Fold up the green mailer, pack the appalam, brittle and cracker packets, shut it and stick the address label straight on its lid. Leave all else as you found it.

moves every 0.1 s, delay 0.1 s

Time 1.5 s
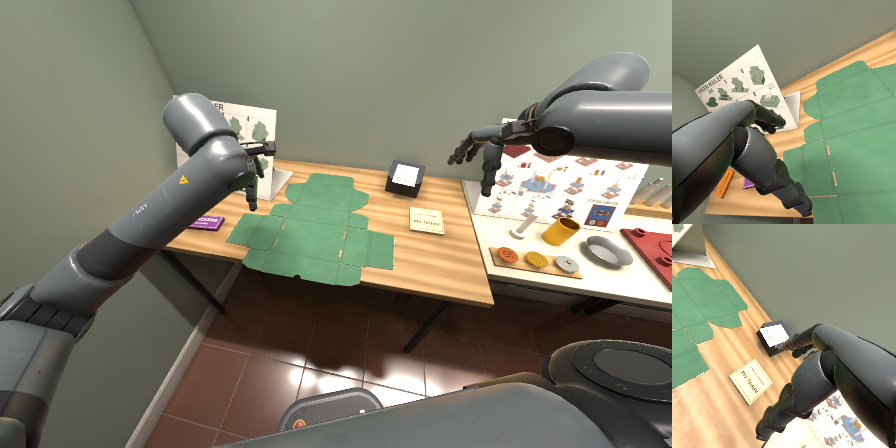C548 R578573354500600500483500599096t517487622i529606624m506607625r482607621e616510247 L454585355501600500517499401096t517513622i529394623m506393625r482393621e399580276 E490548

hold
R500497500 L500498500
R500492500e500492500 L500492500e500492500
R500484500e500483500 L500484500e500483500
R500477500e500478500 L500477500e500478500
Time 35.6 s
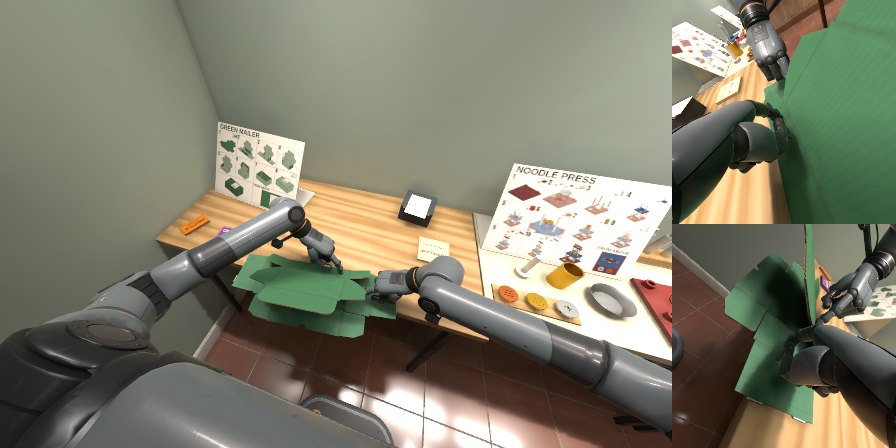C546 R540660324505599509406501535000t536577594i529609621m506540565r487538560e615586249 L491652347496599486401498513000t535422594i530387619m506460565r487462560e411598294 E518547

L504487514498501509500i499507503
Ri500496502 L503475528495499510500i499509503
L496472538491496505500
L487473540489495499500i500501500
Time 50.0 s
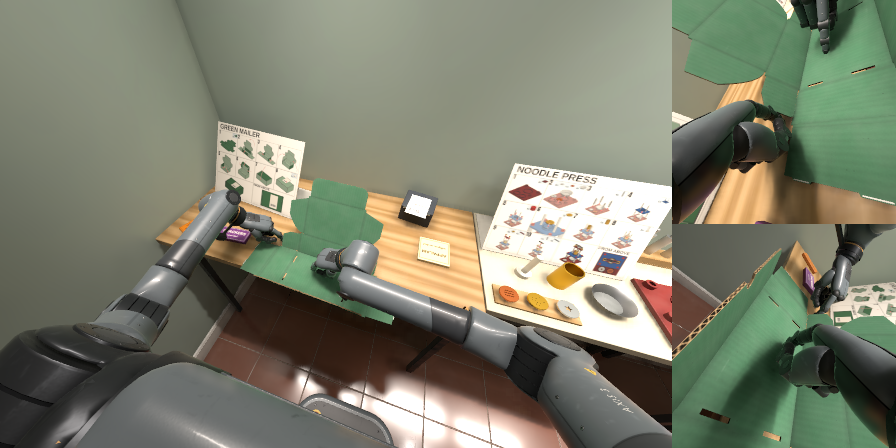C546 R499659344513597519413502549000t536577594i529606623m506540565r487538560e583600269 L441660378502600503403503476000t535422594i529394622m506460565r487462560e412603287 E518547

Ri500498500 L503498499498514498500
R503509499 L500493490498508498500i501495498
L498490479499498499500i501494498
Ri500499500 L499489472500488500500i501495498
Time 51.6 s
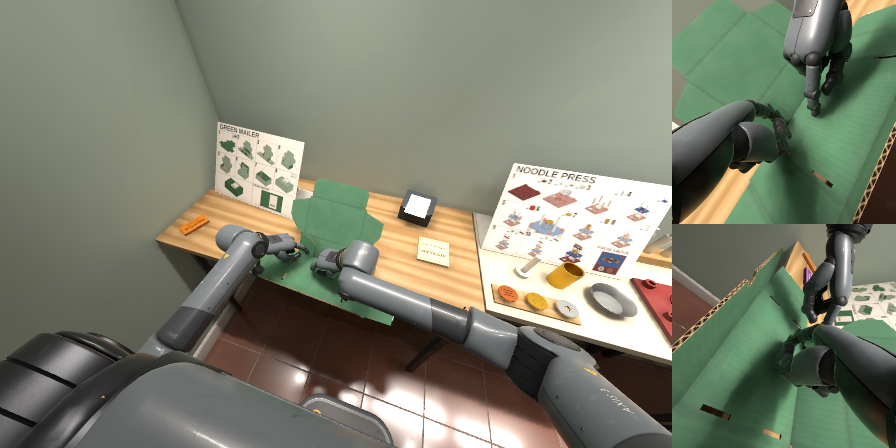C546 R499659344513597519413502549000t536577594i529609621m506540565r487538560e583600269 L464656355505600505424507435000t535422594i530389620m506460565r487462560e414616255 E518547

Ri500501500 L485496497500504500500i500498499
L472491494500508500500
Ri500502499 L464492500499512500500
Ri500499500 L463495510499516500500i500502500
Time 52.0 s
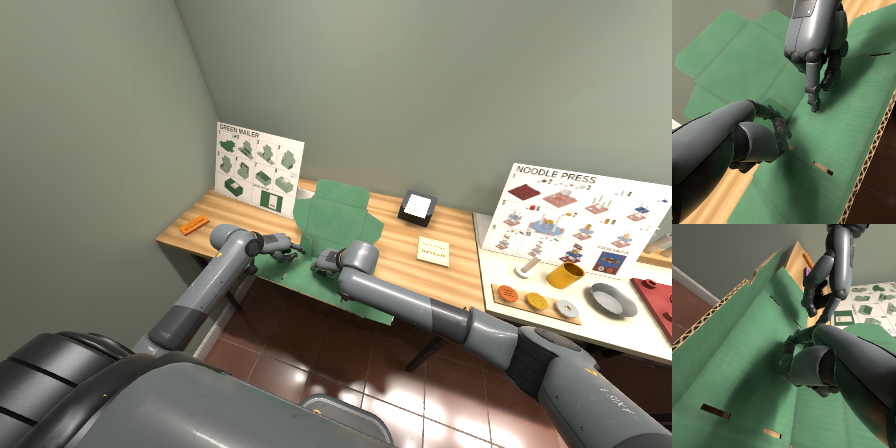C546 R499659344513597519413502549000t536577594i529610621m506540565r487538560e583600269 L457654354505600505420507441000t535422594i530388620m506460565r487462560e408611256 E518547

Ri500500499 L464498518499518500500e486486528
Ri500501499 L468500521499517500500
L480500514499510500500
L492500506500503500500
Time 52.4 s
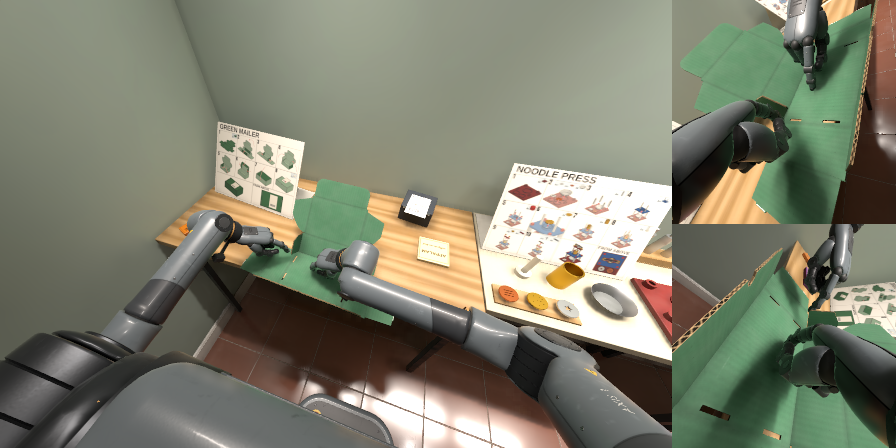C546 R499659344513597519413502549000t536577594i529609621m506540565r487538560e583600269 L445653359506600503408507461000t535422594i530390620m506460565r487462560e404607264 E518547

hold
hold
hold
L491503497501507500500
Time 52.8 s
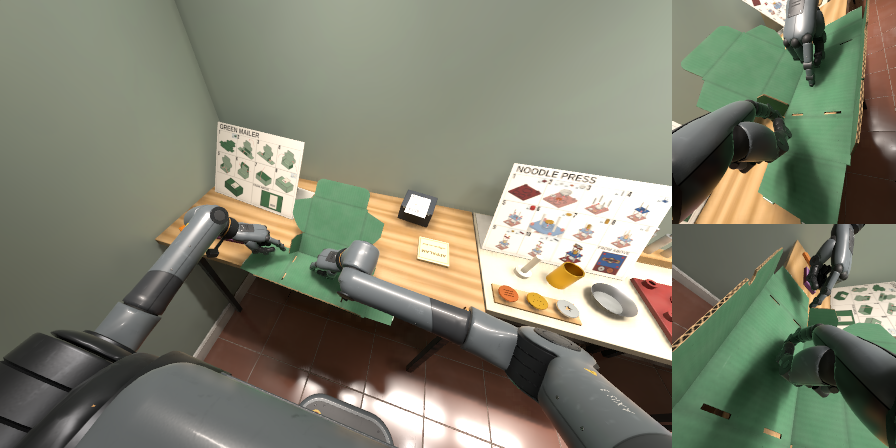C546 R499659344513597519413502549000t536577594i530611620m506540565r487538560e583600269 L443653361507600503407507463000t535422594i530390620m506460565r487462560e403606266 E518547

Ri500499501 L481504494503514501500
L476505492504516501500
L476505492503516501500
L477505493503517501500
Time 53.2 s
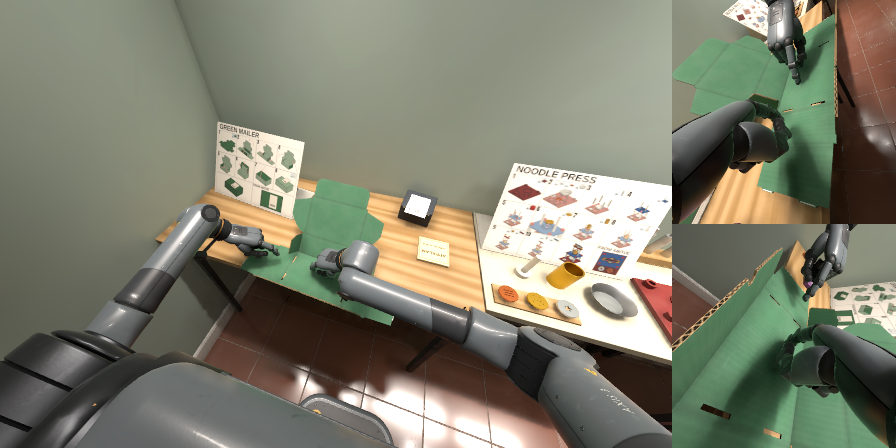C546 R499659344513597519413502549000t536577594i530610621m506540565r487538560e583600269 L435654357506600507402508482000t535422594i530390620m506460565r487462560e400603266 E518547

L477504493503517502500
L476505491503516502500
L477506488503515501500
L481510476503510500500
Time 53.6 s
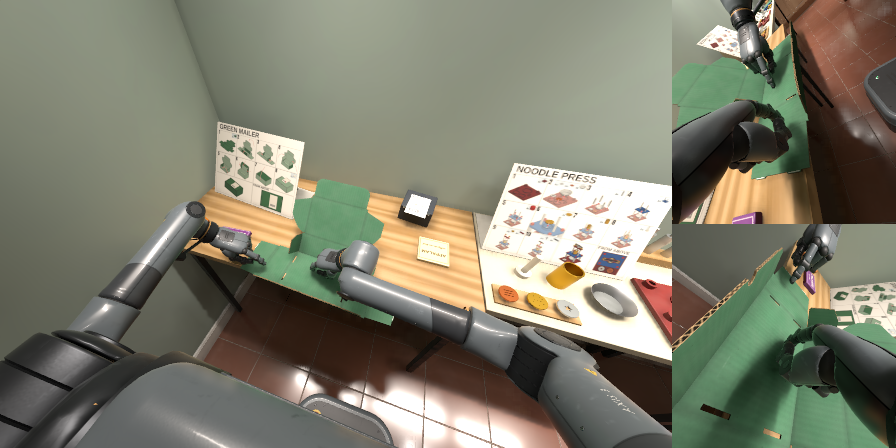C546 R499659344513597519413502549000t536577594i530610621m506540565r487538560e583600269 L425656353506599511400506507000t535422594i530390620m506460565r487462560e397600267 E518547

L486513467
L494510472
L502506484500500500500
L513503490
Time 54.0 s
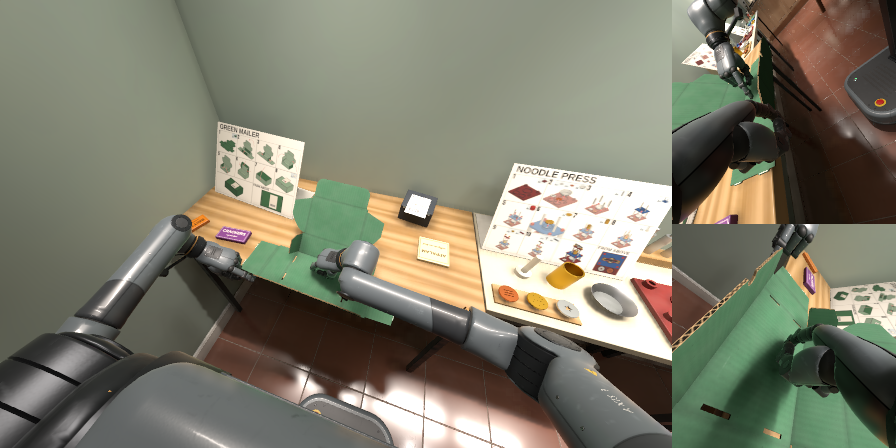C546 R500659344513597519413502549000t536577594i530610621m506540565r487538560e583600269 L421659343507599513401505513000t535422594i530390620m506460565r487462560e396600257 E518547

L522502492
L519499499
L512497507
L509495518499500500500
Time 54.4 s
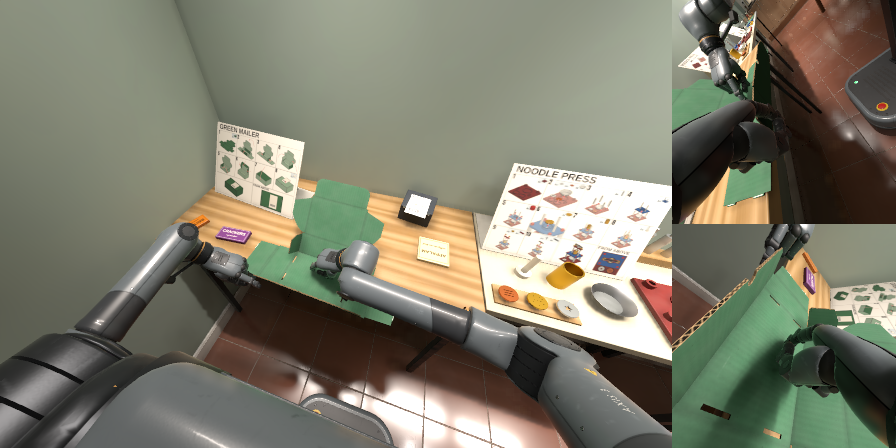C546 R499659344513597519413502549000t536577594i530611621m506540565r487538560e583600269 L427660339507599513401505513000t535422594i530390620m506460565r487462560e396601254 E518547

L509493526498500500500
Ri500499500 L513492527497501500500
L519492524497503500500
L525494518497505501500
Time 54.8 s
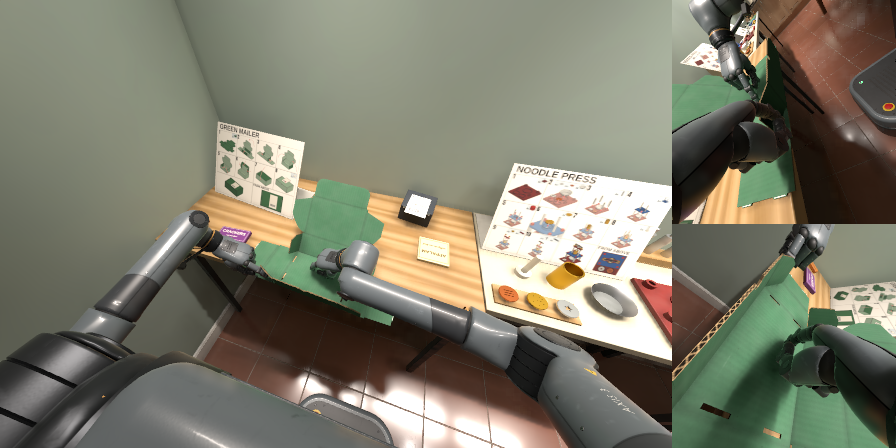C546 R499659344513597519413502549000t536577594i530611620m506540565r487538560e583600269 L433657348507599510401505514000t535422594i529390620m506460565r487462560e398601263 E518547

Ri500498501 L528496512497506501500
L529498505496507501500
L530500498495507501500
L527503492495507501500i500499500
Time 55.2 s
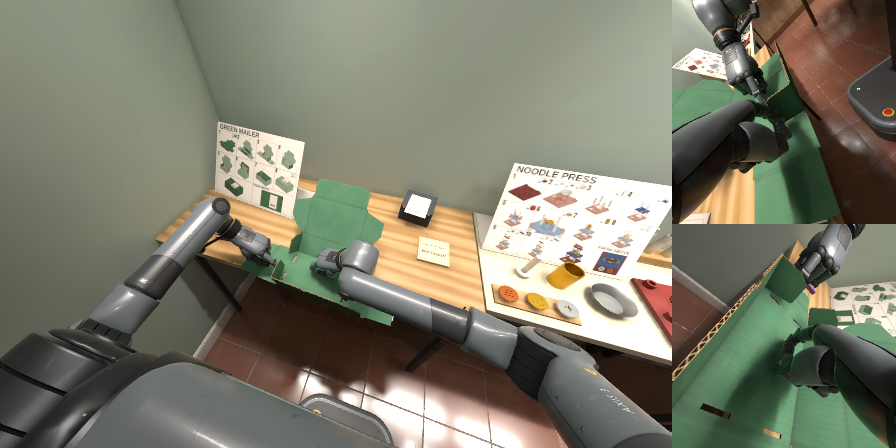C546 R499659344513597519413502549000t536577594i530611620m506540565r487538560e583600269 L446655353506600504403505524000t535422594i529391621m506460565r487462560e403602276 E518547

L523505486495507501500
L517507481494507501500
L511507481494507501500i500498500
Ri500497501 L506505488
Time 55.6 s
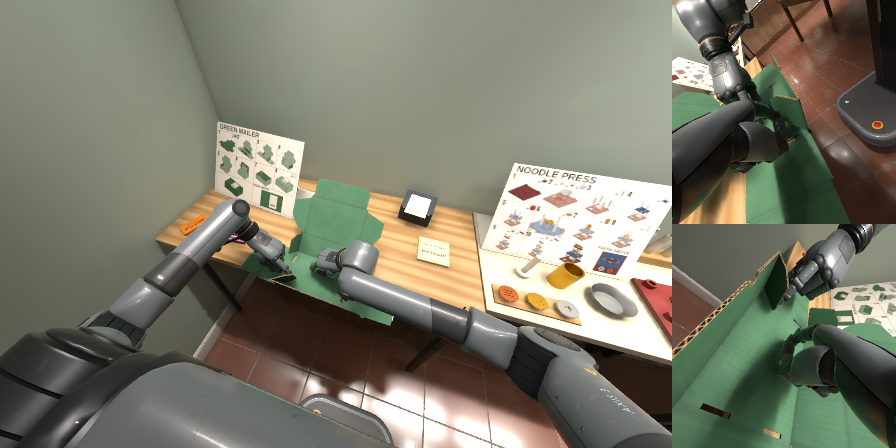C546 R499659344513597519413502549000t536577594i530611620m506540565r487538560e583600269 L454656347504600496406505533000t535422594i529391621m506460565r487462560e404603277 E518547

L501502497
L494498507504495499500i500497499
L489495514508490498500
L482494516508488497500
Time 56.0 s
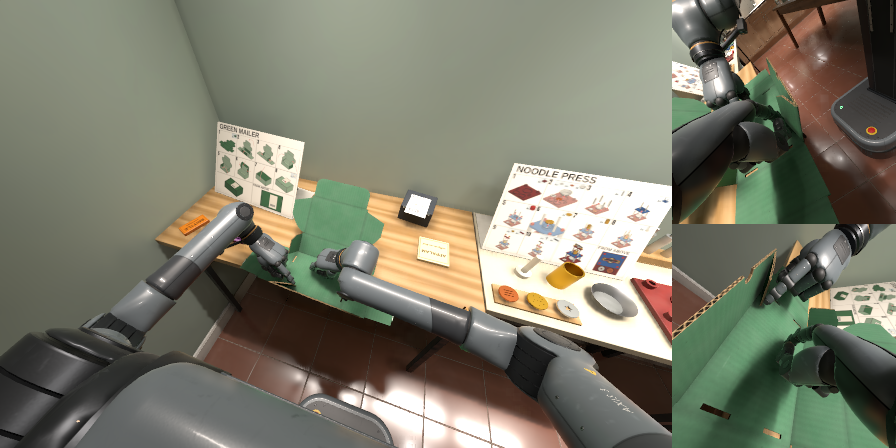C546 R499659344513597519413502549000t536577594i530610620m506540565r487538560e583600269 L454656345504600498405505531000t535422594i530388620m506460565r487462560e403603274 E518547

L476495517507488498500i500499499
L468497516506490499500i500501500
R504506498 L464496513505492499500i500502500
R518500492497502500500i500496502 L476480510504495501500i500503501
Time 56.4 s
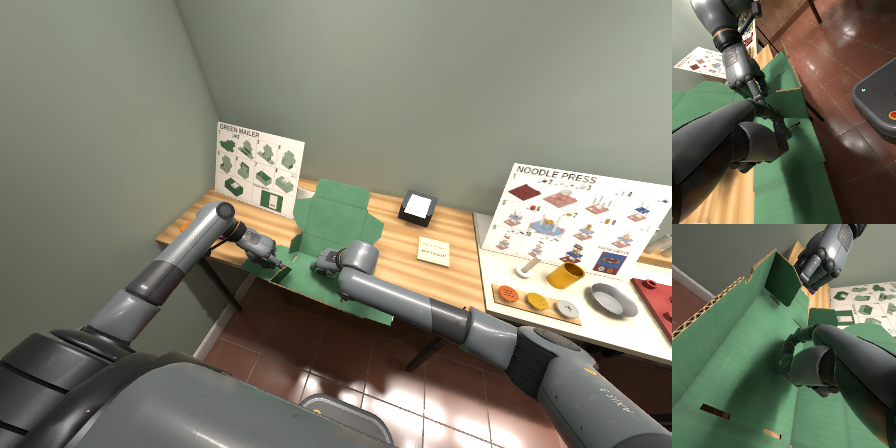C546 R499659344513597519413502549000t536577594i530610620m506540565r487538560e583600269 L445654352506600508402505517000t535422594i530387620m506460565r487462560e401602270 E518547

R533494484495505503500 L493464507503498503500
R541489480495508505500 L506460504503500504500
R542487478496509506500i500501500 L513468499503502504500
R540489476496512505500i500503499 L524480494502504503500
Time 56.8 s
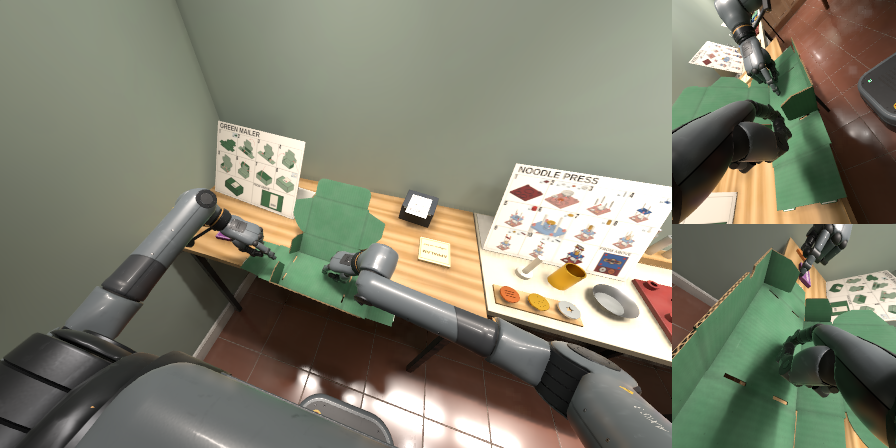C547 R511657338509599513417500555000t536577594i529607622m506540565r487538560e594600261 L440642355503599513401501513000t535422594i530390621m506460565r487462560e398599269 E518547

R537492475496514505500e529497464 L536491489502505502500
R536493475496515505500 L544498487502506502500
R537493474497515504500 L545504486502506503500
R537493474497515504500 L540516488502505503500
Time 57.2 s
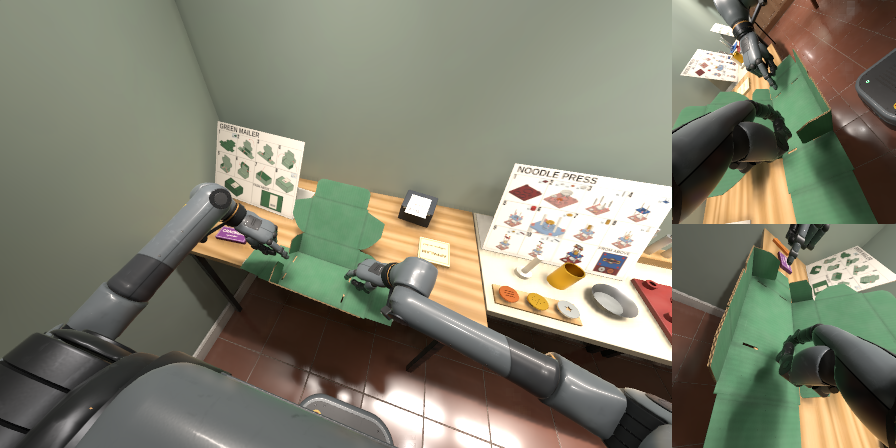C547 R527653327502600507429497571000t536577594i529610621m506540565r487538560e607599245 L454637351500599516402497520000t535422594i529390621m506460565r487462560e398599270 E518547

R533493477497513504500 L534529490502505502500
R520496486498508502500 L529536492501504501500
L524537493501503501500
R500501501499500500500 L516530496e512512498
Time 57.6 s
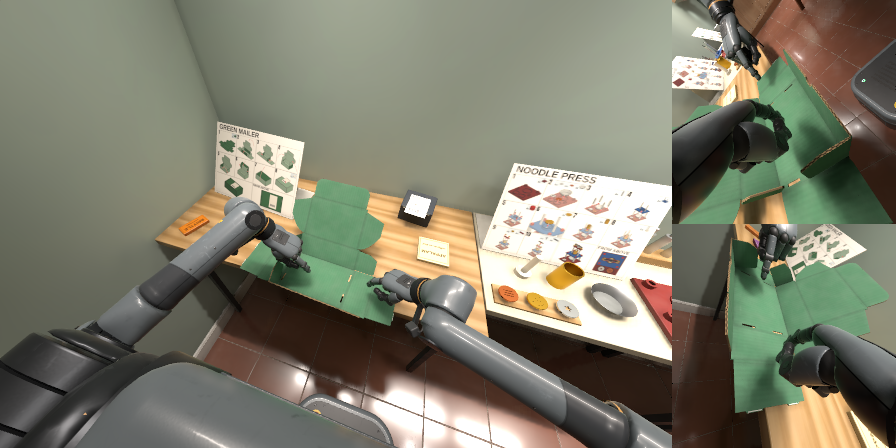C546 R539650318498600504443496582000t536577594i529610621m506540565r487538560e614596230 L469647347497598519404492527000t535422594i529390621m506460565r487462560e402603273 E518547

L507523498
L502518499500500500500
L500515499
L500512499
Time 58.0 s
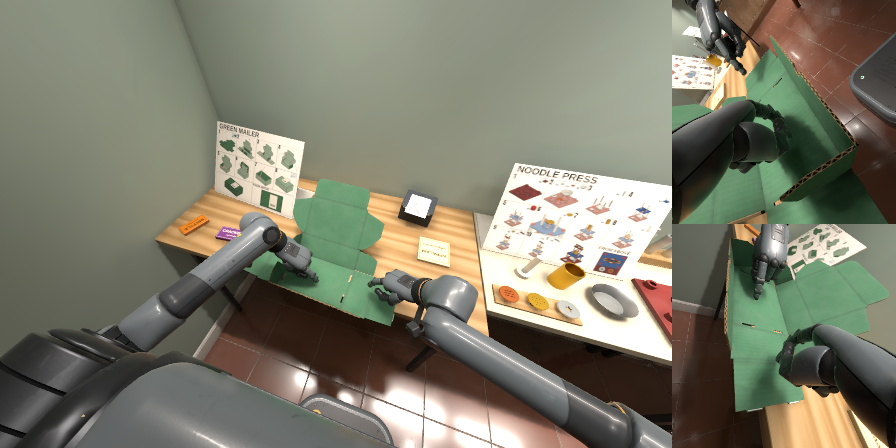C546 R540650318498600503443496582000t536577594i529610621m506540565r487538560e614596230 L473658346498598519404492528000t535422594i530389620m506460565r487462560e407607272 E518547

hold
R501501502 L500511499
hold
hold
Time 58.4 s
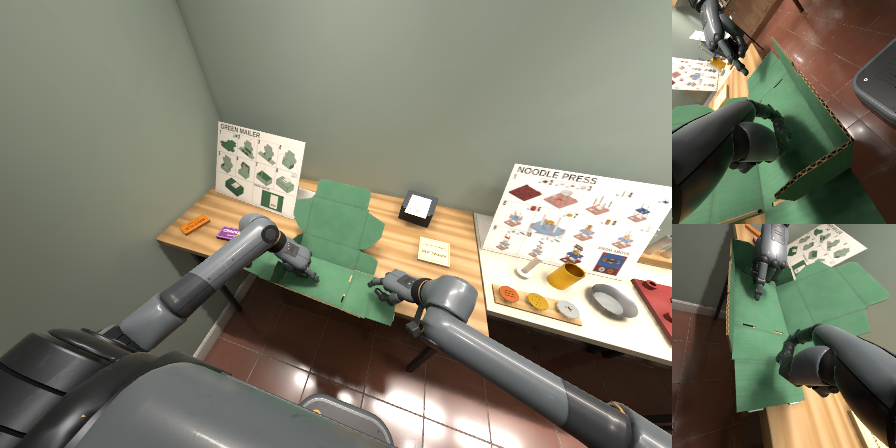C546 R540650318498600503443496582000t536577594i529610621m506540565r487538560e614596230 L474658346500598518404495528000t535422594i530390620m506460565r487462560e407607272 E518547

R501500501
R502501502
hold
hold
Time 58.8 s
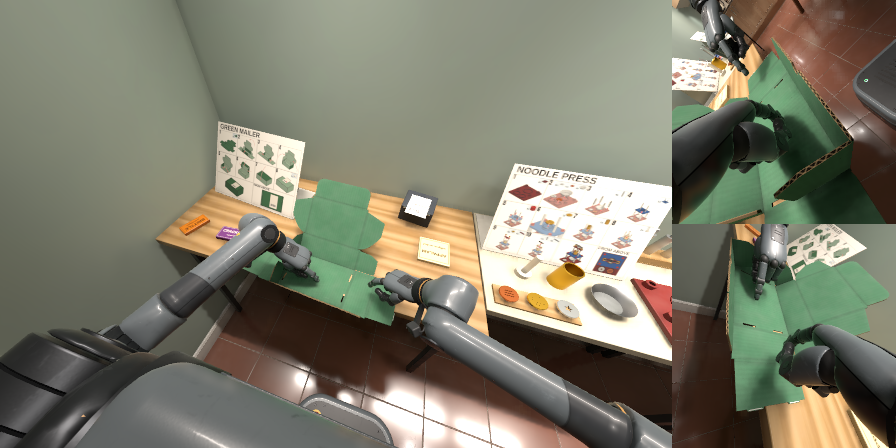C546 R540650318498600503443496582000t536577594i529610621m506540565r487538560e615596231 L474658346501598518404496528000t535422594i530390621m506460565r487462560e407607272 E518547

hold
R508507512499508498500
R514514522499516497500
R515517526499517497500
R514518527499514497500
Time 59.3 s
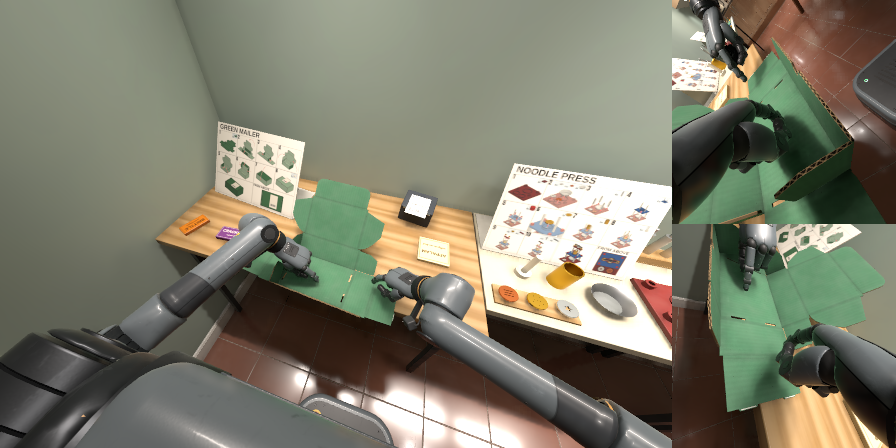C546 R543653323501600502453498588000t536577594i529610621m506540565r487538560e612599232 L474658346501598518404496528000t535422594i529390621m506460565r487462560e407607272 E518547

R510520528500508498500
R504520528501501499500
R499514523501492500500
R496506516501484501500i500501499
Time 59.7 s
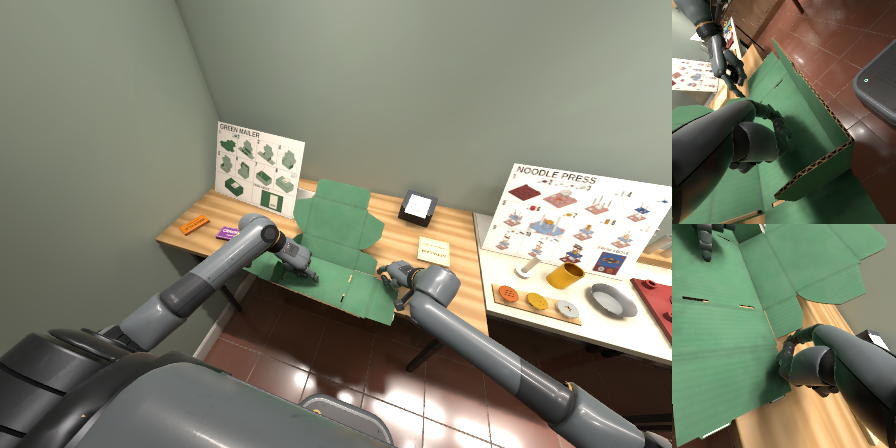C546 R547661334504600502464500593000t536577594i530610621m506540565r487538560e606604238 L474658346501598518404496529000t535422594i529390621m506460565r487462560e407607272 E518547

R497505511500481502500
R494506510500481503500i500502499
R492506509499480503500i500505498 L498511500
R492505507498480502500 Li500497499
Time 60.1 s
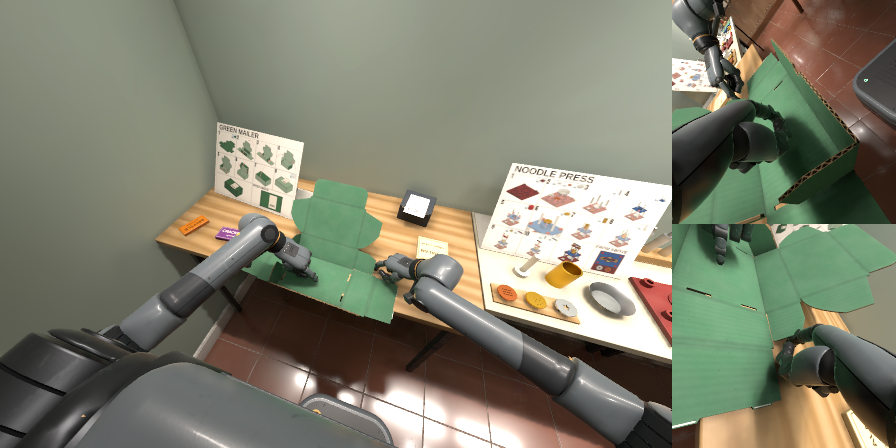C546 R547661340499600505443495582000t536577594i529606622m506540565r487538560e608598245 L473658347500598518404495528000t535422594i529393622m506460565r487462560e406607273 E518547

R497500503499483502500i501505498e508477519 L498511500i500497499
R496495495499488502500
R493489486499500500500
R487485477499511499500 L501509498
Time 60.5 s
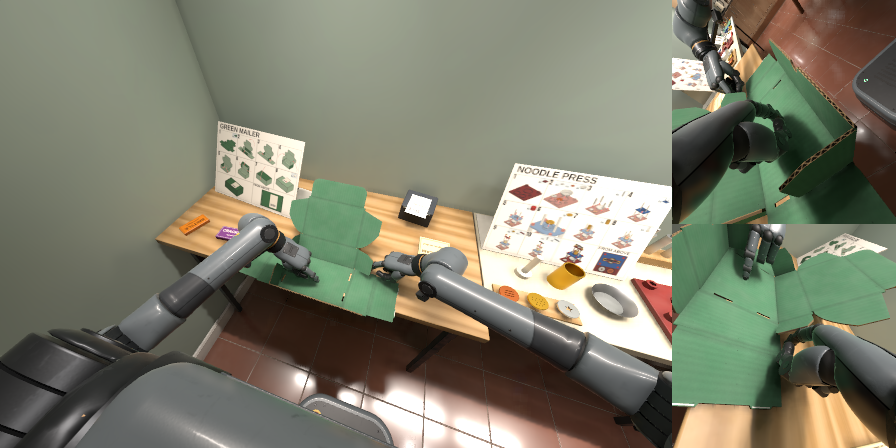C547 R545660339494600504426493567000t536577594i530612620m506540565r487538560e613589249 L473658346501598518404496529000t535422594i530388620m506460565r487462560e407607271 E518547

R480484477500516499500 Li500502501
R474485482501518500500i500499500 L502509499i500502501
R469489489500519500500 Li500502501
R466492495500519500500
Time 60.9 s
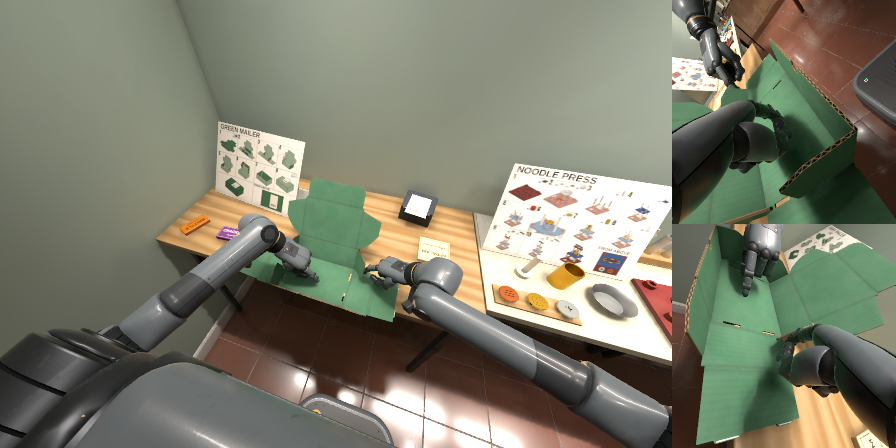C546 R537654331496600505441493580000t536577594i530612620m506540565r487538560e610597242 L474658346501598518404495528000t535422594i530389620m506460565r487462560e407607272 E518547

R466496501500519500500
R466500506500519500500 L500510499
R468506512500518500500i500500501
R472510517500517500500 L499510499
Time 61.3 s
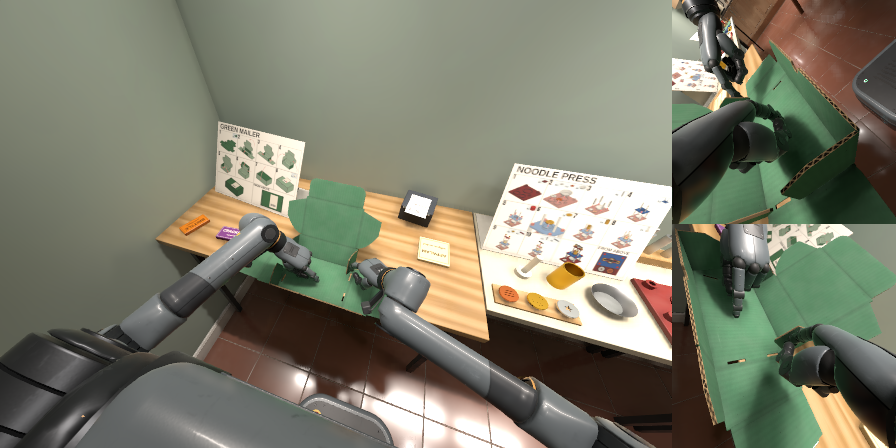C546 R522652331497600506466493594000t536577594i530610620m506540565r487538560e596610241 L474658346501598518404495529000t535422594i529390621m506460565r487462560e407607272 E518547

R481512517500513500500
R489511515500508500500i500502499
R496507510i500500499 Li500501500
R501502502i500501499
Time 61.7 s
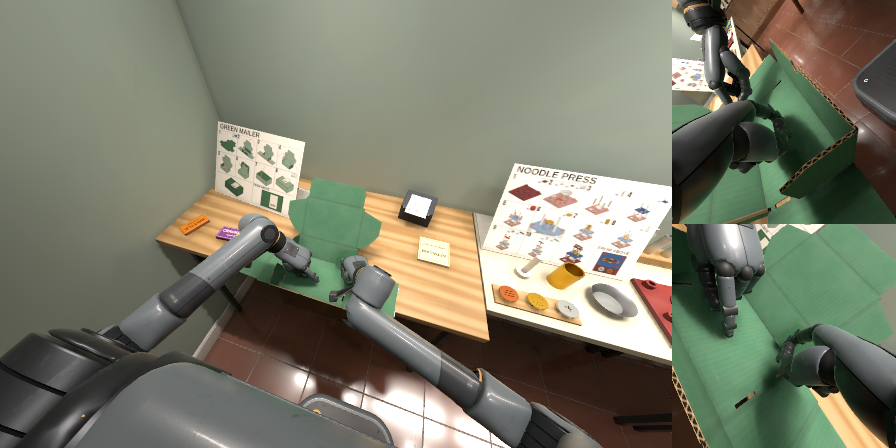C546 R513657337499600507485493599000t536577594i530610621m506540565r487538560e581616246 L474658346501598518404496528000t535422594i530390621m506460565r487462560e407607272 E518547

R509494490500497500500e515496493
R518488480500493500500
R527489480500488500500 Li500502501
R534493485500484500500
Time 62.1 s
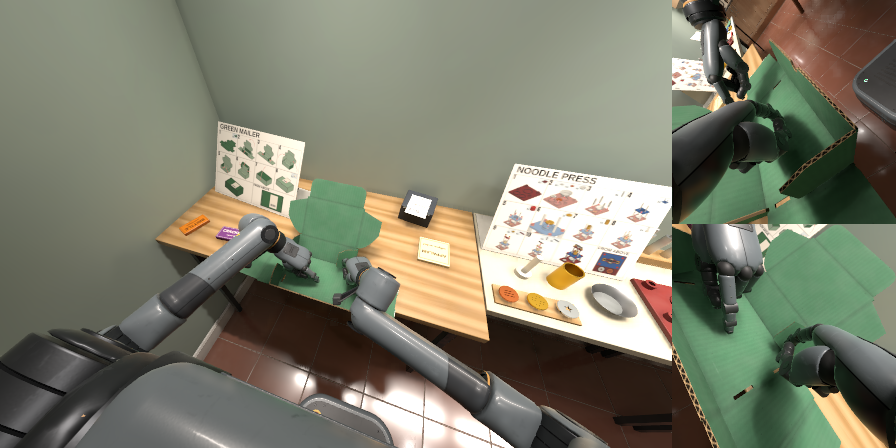C546 R517654333499600507480493598000t536577594i530610620m506540565r487538560e587614243 L474658346501598518404496528000t535422594i530389620m506460565r487462560e407607272 E518547

R537498490500482500500
R536500495499483500500 Li500502501
R523500499499489500500i500499500
R509500501
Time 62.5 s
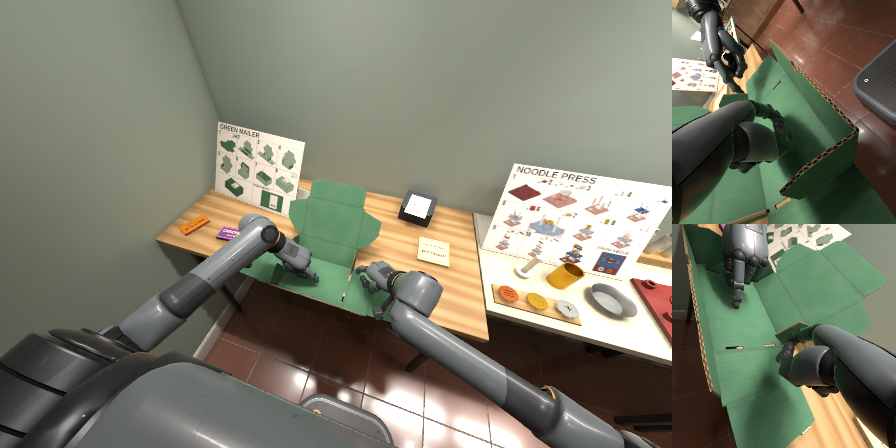C546 R531653328497600507457493590000t536577594i530611620m506540565r487538560e604605237 L474658346501598518404495528000t535422594i530390620m506460565r487462560e407607272 E518547

hold
hold
hold
hold
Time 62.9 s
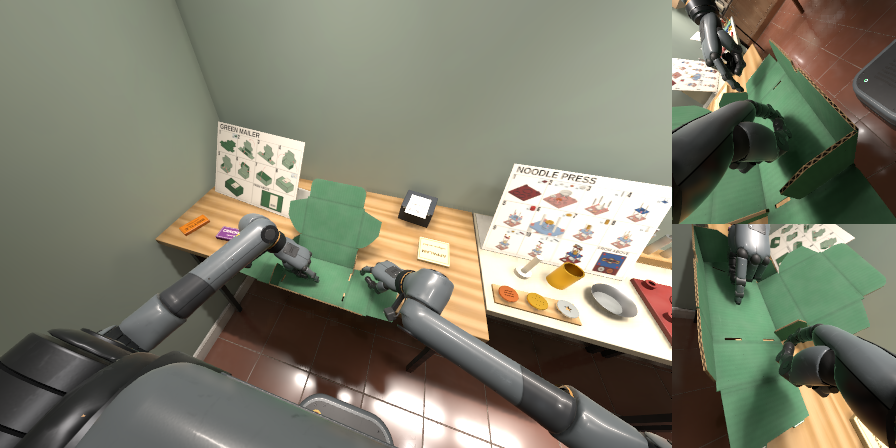C546 R534652327497600506454493589000t536577594i529610620m506540565r487538560e606603236 L474658346501598518404495528000t535422594i530390620m506460565r487462560e407607272 E518547

hold
R500502501
hold
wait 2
R505502493501493499500
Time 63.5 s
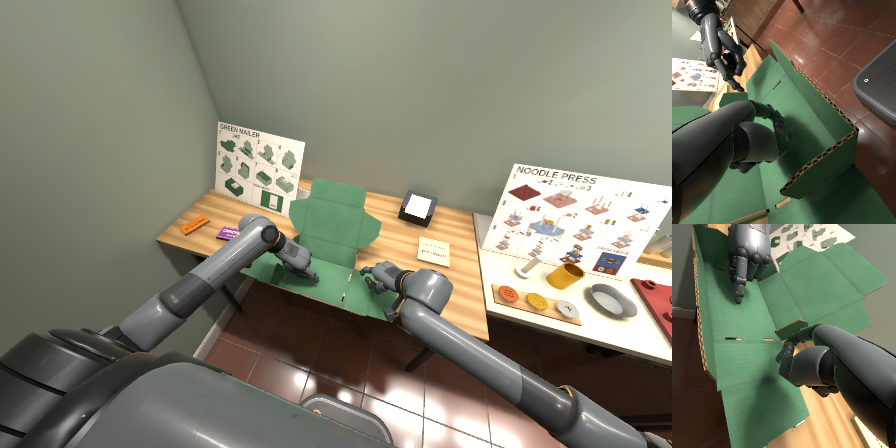C546 R533653327497600506454493589000t536577594i529610620m506540565r487538560e606604236 L474658346501598518404495528000t535422594i530390620m506460565r487462560e407607272 E518547

R510504483502486497500
R513506479502484497500 Li500503502
R513506479502483497500
R512505480502483497500
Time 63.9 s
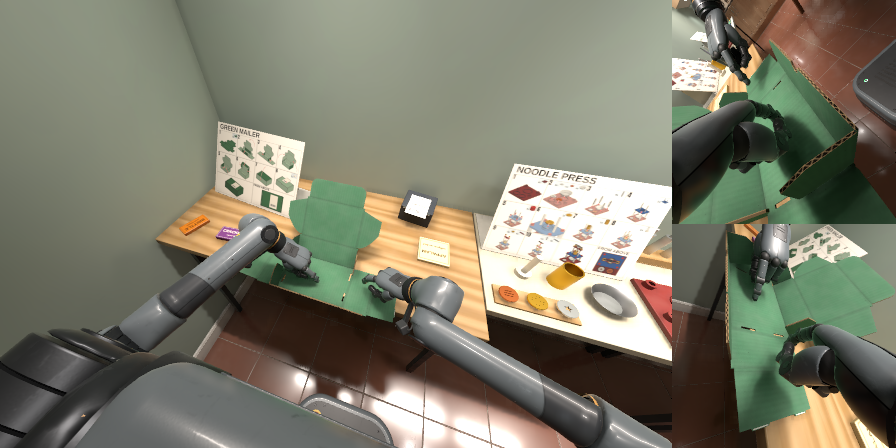C546 R537654321499600508440493580000t536577594i529610620m506540565r487538560e612598233 L474658346501598518404496528000t535422594i530390621m506460565r487462560e407607272 E518547

R511506480502483497500 Li500501500
R512506480502484497500
R510507477501485497500
R500511471501490498500 Li500502501
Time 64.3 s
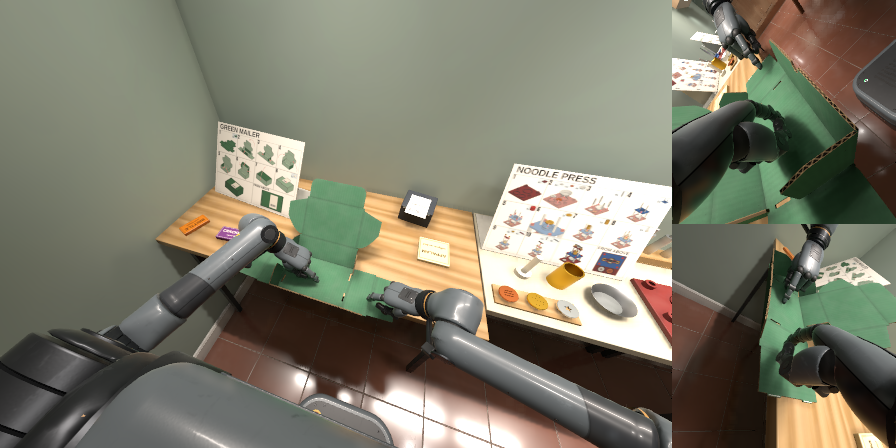C546 R543656311502599513420494560000t536577594i529610620m506540565r487538560e621586228 L474658346501598518404496528000t535422594i530390621m506460565r487462560e407607272 E518547

R490514468501495498500
R488511475
R488507487500500500500
R482504500
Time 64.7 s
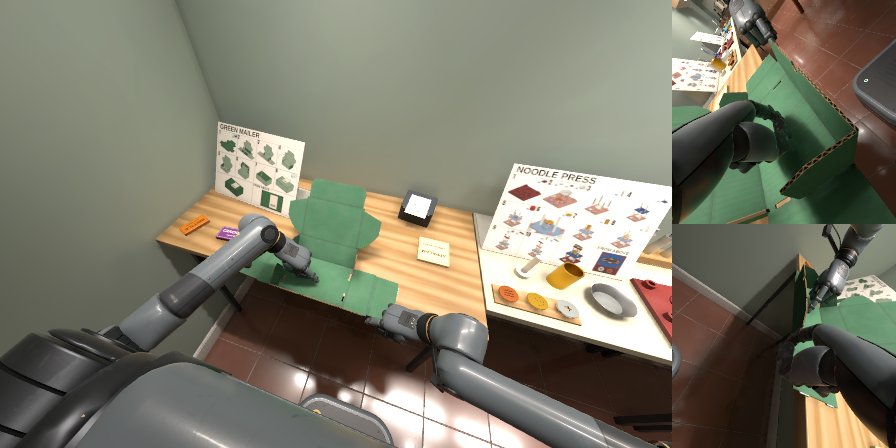C546 R540660300503599514416495554000t536577594i529610620m506540565r487538560e621588223 L474658346501598518404495528000t535422594i530390621m506460565r487462560e407607272 E518547

R477502508e488517513
R483498512e492511516 Li500501500
R495496514e497502513
R505493519e502494516
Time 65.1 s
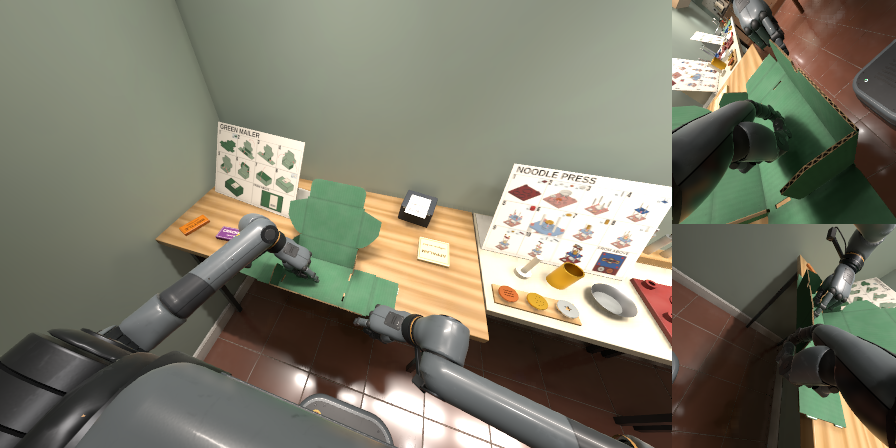C546 R532661302503599514416495554000t536577594i529610620m506540565r487538560e617594227 L474658346501598518404496528000t535422594i530389621m506460565r487462560e407607272 E518547

R509491525499500501500e505488521 Li500503501
R506491529497498502500e503488527
R499491531497497502500i500500501e499489531
R491492530497495502500e495491534
